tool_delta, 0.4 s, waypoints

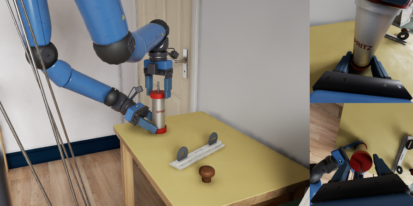R 9 271 991, 0 100 0, 82 0 -57, 69. L 4 401 993, 82 42 -38, -42 0 -91, 59. Camera 421, 0 30 95, 100 2 0

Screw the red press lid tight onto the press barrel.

R500500500500500500485 L500500500500500500484
